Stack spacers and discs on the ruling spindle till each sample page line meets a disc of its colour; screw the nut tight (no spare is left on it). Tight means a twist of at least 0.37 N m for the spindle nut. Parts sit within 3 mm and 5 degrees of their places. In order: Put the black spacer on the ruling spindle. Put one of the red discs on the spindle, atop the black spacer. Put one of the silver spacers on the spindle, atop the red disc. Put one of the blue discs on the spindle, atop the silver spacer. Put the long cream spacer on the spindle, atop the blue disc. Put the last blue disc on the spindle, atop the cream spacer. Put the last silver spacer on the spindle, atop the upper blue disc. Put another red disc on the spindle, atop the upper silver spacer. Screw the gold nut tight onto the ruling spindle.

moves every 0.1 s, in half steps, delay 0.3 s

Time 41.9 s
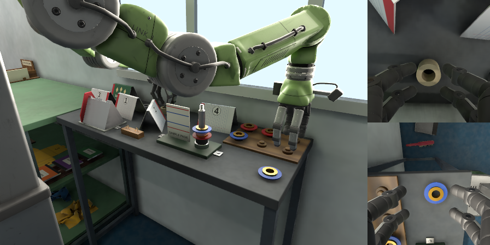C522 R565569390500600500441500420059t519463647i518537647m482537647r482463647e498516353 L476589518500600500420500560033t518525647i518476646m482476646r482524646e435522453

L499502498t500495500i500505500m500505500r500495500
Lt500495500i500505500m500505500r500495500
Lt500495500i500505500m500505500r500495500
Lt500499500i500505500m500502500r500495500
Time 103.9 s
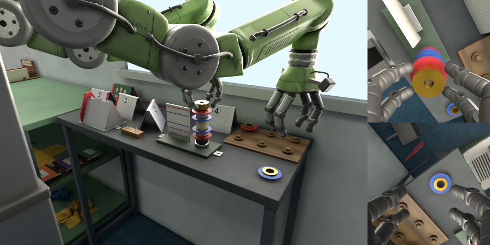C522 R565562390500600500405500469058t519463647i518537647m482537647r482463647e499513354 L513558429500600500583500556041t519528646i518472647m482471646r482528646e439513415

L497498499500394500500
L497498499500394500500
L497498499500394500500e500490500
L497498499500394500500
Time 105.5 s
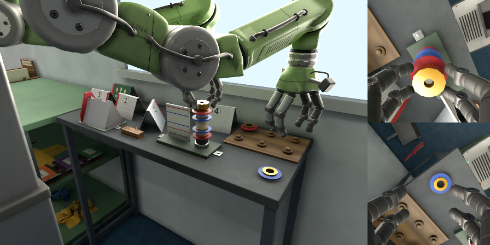C522 R565562390500600500405500469058t519463647i518537647m482537647r482463647e499514354 L513558430500600500424500435041t519528646i518472647m482471646r482528646e437505415

L497498499500394500500
L497498499500394500500
L496500501500392500500
L496500501500406500500t500495500i500505500m500504500r500496500
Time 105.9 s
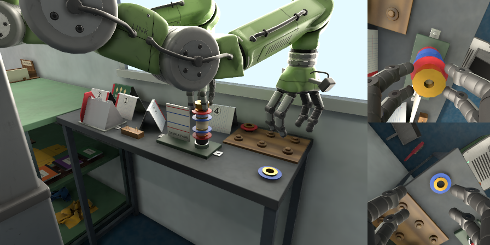C522 R565562390500600500405500469058t519463647i518537647m482537647r482463647e499514354 L513558430500600500493500400041t519528646i518472647m482471646r482528646e437501415

L497498499500426500500
L497498499500454500500i500505500r500496500
L497498499500480500500t500495500i500505500m500504500r500496500
Li500505500m500504500r500496500
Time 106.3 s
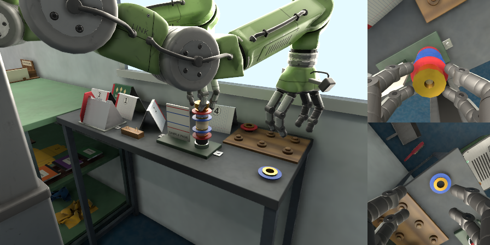C522 R565562390500600500405500469058t519463647i518537647m482537647r482463647e499514354 L513558430500600500558500418034t519525646i518475647m482474646r482525646e437499415

Lt500495500i500505500r500496500
Lt500501500i500505500m500500501r500495500
L497500499501518497500t500495498i500508497m500506498r500493498
L497500499501552497500t500486495i500519492m500519493r500482493
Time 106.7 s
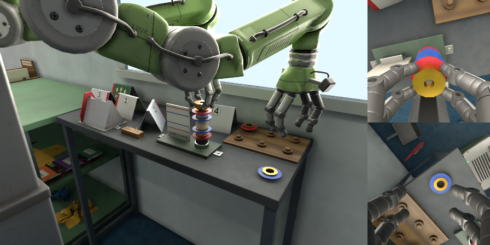C522 R565562390500600500405500469058t519463647i518537647m482537647r482463647e499514354 L513558430500600500565500424026t519522647i518479647m482477646r482522647e437499415

L497500499500582500500t500479492i500528487m500528488r500473488
L497498499500598500500t499485494i500522490m500521492r500478491
L497498499500604500500t499485494i500524490m500521492r500477491
L497498499500608500500t499483493i500527488m500524490r500474489
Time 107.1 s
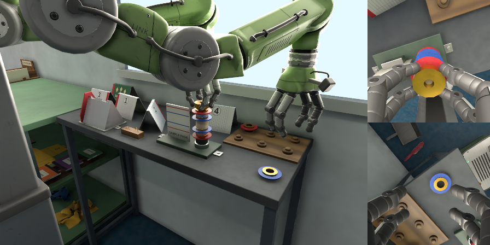C522 R565562390500600500405500469058t519463647i518537647m482537647r482463647e499514354 L513558430501600500544500410022t519519646i518481646m482480645r482520646e437500415

L497498499500608500500t499481491i500529485m500527488r500471486
L497498499501606497500t499480491i500531484m500528487r500470485
L496498501501606497500
L496498501500606500500
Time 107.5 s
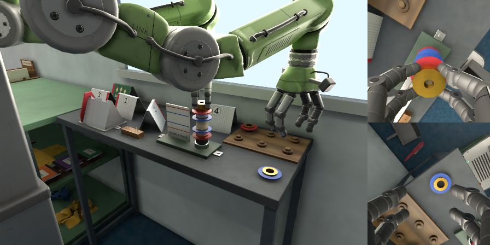C522 R565562390500600500405500469058t519463647i518537647m482537647r482463647e499514354 L513558429500600500459500409020t519518646i518482646m482480645r482519646e437503415

L497498499500606500500
L497498499500606500500
L496498501500606500500
L497496499502608499500
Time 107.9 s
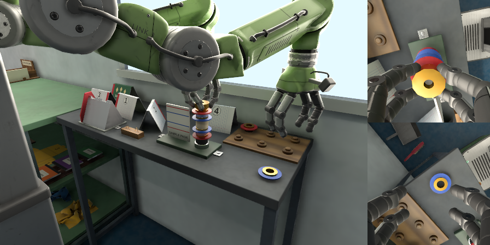C522 R565562390500600500405500469058t519463647i518537647m482537647r482463647e499514354 L513558429500600500406500465020t519518646i518482646m482481645r482519645e437507415

L498498501502608499500
L498498501500606500500
L498496501500606500500
L498498501500606500500
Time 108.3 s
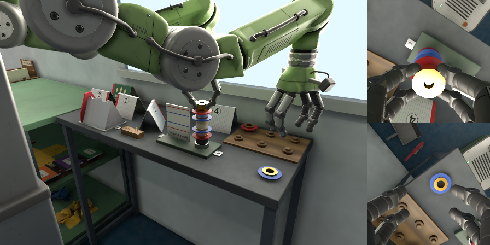C522 R565562390500600500405500469058t519463647i518537647m482537647r482463647e499514354 L513559429500600500409500542020t519518646i518482646m482481645r482519645e438510415

L498498501499606498500
L498496501499606498500
L498496501500606500500
L497496499502606499500
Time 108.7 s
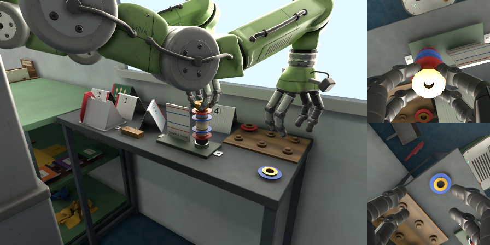C522 R565562390500600500405500469058t519463647i518537647m482537647r482463647e499514354 L513559429500600500457500590020t519518646i518482646m482481645r482519645e439513415

L497496499501606497500
L497498499499608498500
L497496499500608500500
L497496499500606500500e504500499
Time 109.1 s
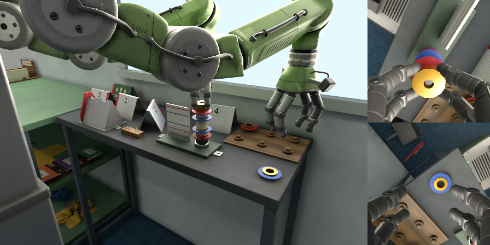C522 R565562390500600500405500469058t519463647i518537647m482537647r482463647e499514354 L513559429500600500534500594020t519518646i518482646m482481645r482519645e439517415

L497498499500606500500e502496499
L497496499501606497500e502498499
L497496499501608497500
L497496499500608500500
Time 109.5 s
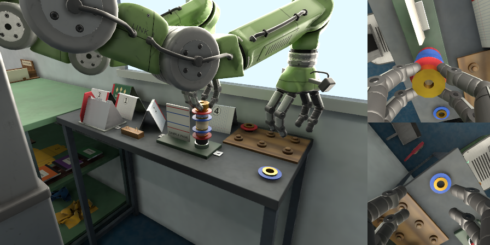C522 R565562390500600500405499469058t519463647i518537647m482537647r482463647e499513354 L513559430500600500594500533020t519518646i518482646m482481645r482519645e440518415

L497496499500594500500t500490496i500517494m500515495r500484494
L497496499500574500500t499500500i500501500m500501500r500499500
L497498499500548500500t500501500i500499500m500499500r500501500
L497498499t500501500i500499500m500499500r500501500
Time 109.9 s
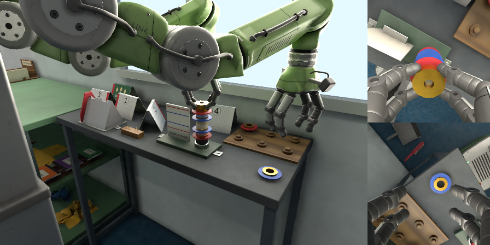C522 R565562390500600500405500469058t519463647i518537647m482537647r482463647e499514354 L513559430500600500591500459020t519518646i518481646m482480645r482519646e441520415

Lt500502499i500499499m500499499r500501499
Lt500502500i500498500m500498500r500502500
Lt499507500i500493500m500493500r500506500
Lt499509501i500492500m500491501r500507501
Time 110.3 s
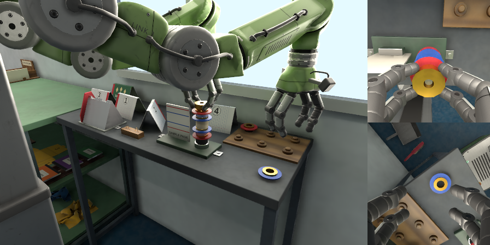C522 R565562390500600500405500469058t519463647i518537647m482537647r482463647e499514354 L513559429500600500580500441026t519521646i518479646m482478646r482522646e441521415

Li500494500m500490501r500505501
Lt500503500i500498500m500497500
L497500499500484500500t500499500m500501500
L497500499500452500500t500499500
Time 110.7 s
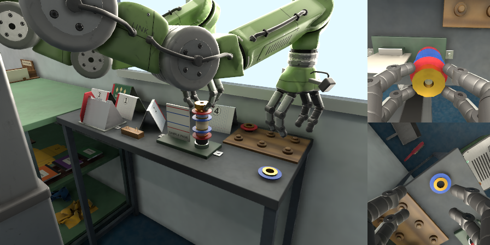C522 R565562390500600500405500469058t519463647i518537647m482537647r482463647e499514354 L513558430500600500580500441042t519529646i518471646m482469646r482528647e441521415

L497498499500424500500
L497498499500408500500
L497498499500402500500
L497498499500400500500
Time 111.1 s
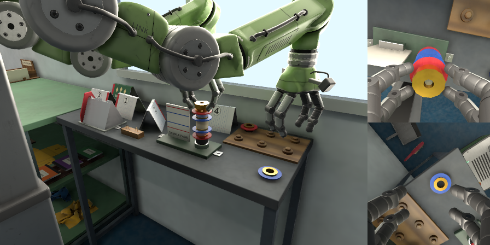C522 R565562390500600500405500469058t519463647i518537647m482537647r482463647e499514354 L513559430500600500595500469040t519528646i518472646m482471646r482528647e441519415

L497498499500400500500
L497500499500400500500
L497500499500400500500
L497498499500402500500
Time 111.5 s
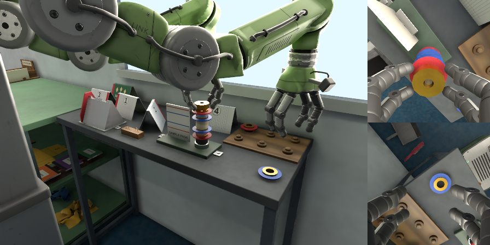C522 R565562390500600500405500469058t519463647i518537647m482537647r482463647e499514354 L513558429500600500591500541040t519528646i518472646m482471646r482528647e440515415

L497498499500402500500
L497498499500400500500e497492499
L497498499500400500500
L497498499500400500500
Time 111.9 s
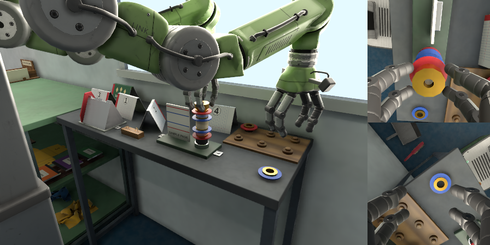C522 R565562390500600500405500469058t519463647i518537647m482537647r482463647e499514354 L513559429500600499531501595040t519528646i518472646m482471646r482528647e438511415

L496500501500400500500
L497500499500400500500
L497498499500400500500
L497498499500400500500e500492500
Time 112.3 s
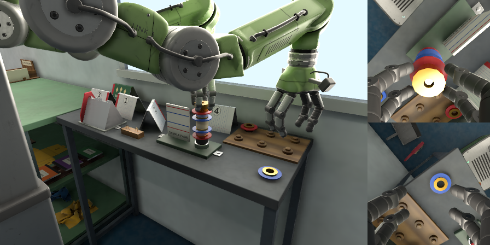C522 R565562390500600500405500469058t519463647i518537647m482537647r482463647e499514354 L513559429500600500458500591040t519528646i518472646m482471646r482528647e438508415

L497498499500412500500t500496500i500505500m500504500r500494499
L497498499500432500500
L497498499500456500500t500496500m500504500r500495500
Lt500496500i500505500m500504500r500496500
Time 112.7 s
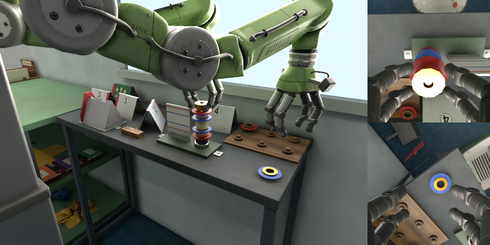C522 R565562390500600500405500469058t519463647i518537647m482537647r482463647e499514354 L513558429500600500413500550039t519528646i518472646m482472646r482528647e437506415

Lt500496500i500505500m500504500r500496500
L497500499500500500500t500496500m500504500r500495500
Lt500496500i500499500m500504500r500500501
Lt500501500i500499500m500504500r500501500
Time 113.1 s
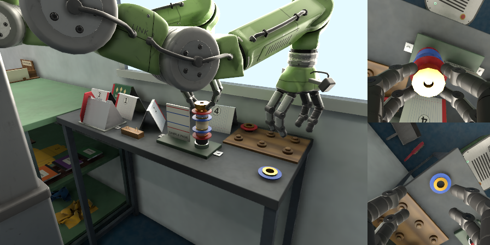C522 R565562390500600500405500469058t519463647i518537647m482537647r482463647e499514354 L513558429500600500405500532027t519521646i518478647m482478646r482522647e437505415

L497500499500514500500t500496499i500508498m500506499r500492498
Re501498502 L497500499499540498500t500485494i500524491m500521492r500476490e503516501
L497500499499560498500t500479491i500531486m500528487r500469485
L497498499500566500500t499480491i500530486m500529486r500469485
L497498499500566500500t499478490i500533483m500532484r500467483
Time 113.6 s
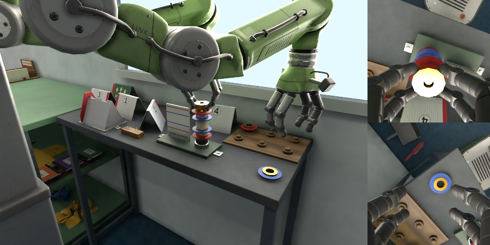C522 R565562390500600500405500469058t519463647i518537647m482537647r482463647e499514354 L513558429500600500408500539024t519520646i518479646m482480646r482520647e437506415

L497498499502566499500t499476488i500536480m500535481r500464480
L497498499502566499500t499475487i500538478m500536479r500462478
L497498499500566500500
L497496499500558500500
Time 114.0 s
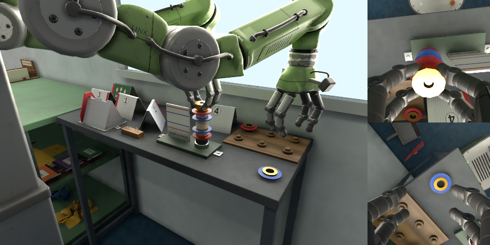C522 R565562390500600500405500469058t519463647i518537647m482537647r482463647e499514354 L513559430500600500441500581019t520517645i518481646m482482645r482518646e438509415

L496496501500540500500
L496496501500528500500
L496496501502526499500
L496496501502526499500
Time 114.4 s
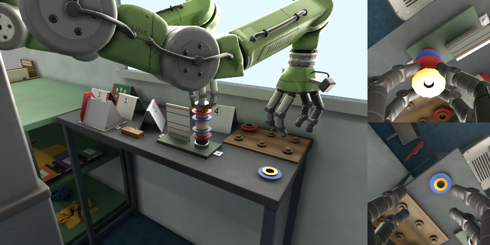C522 R565562390499600500405499469058t519463647i518537647m482537647r482463647e499514354 L513559429500600499476500597018t521516645i518481646m482484645r482518645e438510415

L496498501500494500500t497477488m501533480
hold
hold
hold
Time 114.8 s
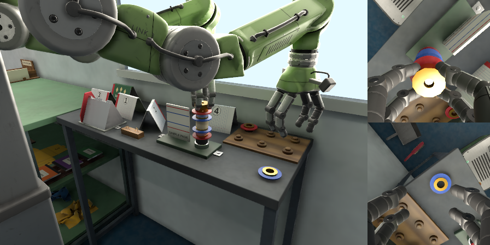C522 R565562390500600500405500469058t519463647i518537647m482537647r482463647e499514354 L513559429500600500482500598018t521516645i518481646m482484645r482518645e438511415

hold
L496498501500498500500t498485494i501525489m501522490r501476489
L496498501500496500500t500497499i500505499m500504499r500495499
Lt500501500i500499500m500499500r500501500
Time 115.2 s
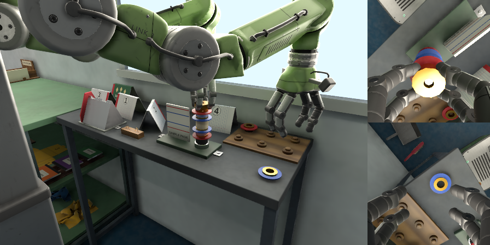C522 R565562390500600500405500469058t519463647i518537647m482537647r482463647e499514354 L513559429500600500480500598019t521516645i518481646m482483645r482517645e438510415

L497496499t500501500i500499500r500501500
L497486499t500502500i500499500m500499500r500502500
L496474501t500502500i500499500m500499500r500502500
L491458504t499507500i500494500m500493500r500507500
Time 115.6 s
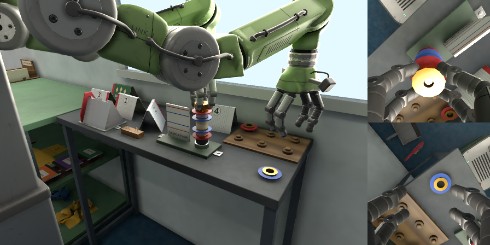C522 R565562390500600500405500469058t519463647i518537647m482537647r482463647e499514354 L513559430500600500478500598023t521518645i518479646m482481646r482519646e439510415

L482452509t498509500i500493499m500492500r500507500
L463460524t498507501i500495500e483490507
L444472539m500497500e467504508
L434486548
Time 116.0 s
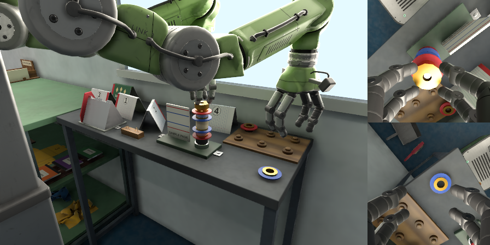C522 R565562390500600500405500469058t519463647i518537647m482537647r482463647e499514354 L511551431500600500478500598035t520525646i518474646m482475646r482525646e438506415

L434494548
L448500537r500501500
L465500523
L483500511
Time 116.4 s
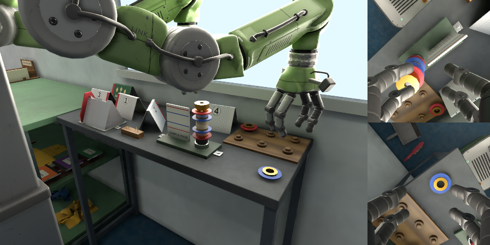C522 R565562390499600500405499469058t519463647i518537647m482537647r482463647e499514354 L498547441500600500478500598040t519528647i518472646m482472646r482528646e429507416

hold
hold
hold
hold
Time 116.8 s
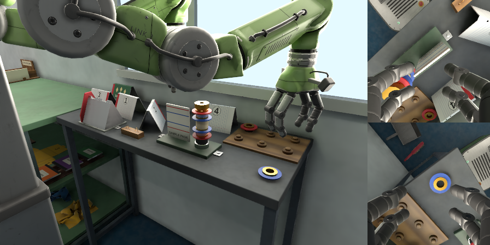C522 R565562390500600500405500469058t519463647i518537647m482537647r482463647e499514354 L495548443500600500478500598040t519528647i518472646m482472646r482528646e426508416

hold
hold
hold
hold
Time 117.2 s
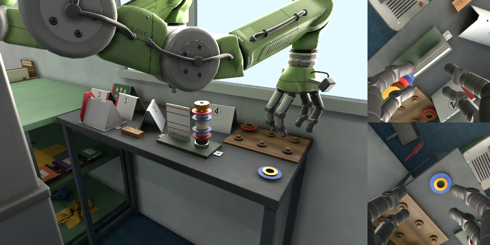C522 R565562390500600500405500469058t519463647i518537647m482537647r482463647e499514354 L495548443500600500478500598040t519528647i518472646m482472646r482528646e426507416

hold
hold
hold
hold
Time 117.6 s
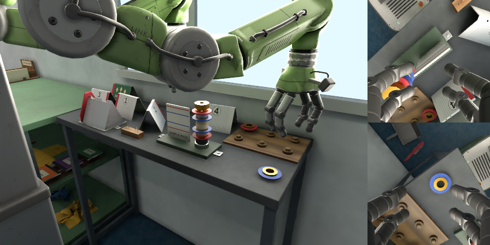C522 R565562390500600500405500469058t519463647i518537647m482537647r482463647e499514354 L495548443500600500478500598040t519528647i518472646m482472646r482528646e426507416

hold
hold
hold
hold
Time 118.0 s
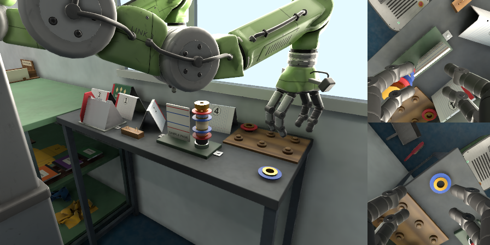C522 R565562390500600500405500469058t519463647i518537647m482537647r482463647e499514354 L495548443500600500478500598040t519528647i518472646m482472646r482528646e426507416

done
